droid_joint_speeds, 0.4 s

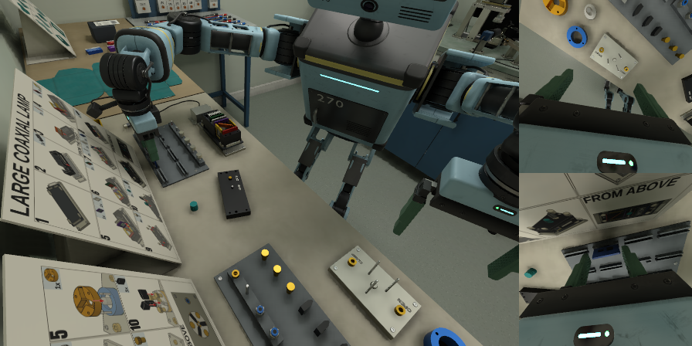R joints 135 48 -101 75 -82 91 -131, 607 -369 906, 0 -1 -100, -39 -92 1, 57. L joints 144 32 -92 64 102 -107 33, 618 273 1049, 0 0 -100, 0 -100 0, 110. Torso joints 323. Base. Camera 912 133 1349, -63 -34 -70, -52 85 6

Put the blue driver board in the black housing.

[0.00, 0.00, 0.00, 0.00, 0.00, 0.00, 0.00, 0.65, 0.00, 0.00, 0.00, 0.00, 0.00, 0.00, 0.00, 0.00, 0.000, 0.000, 0.000, 0.000]
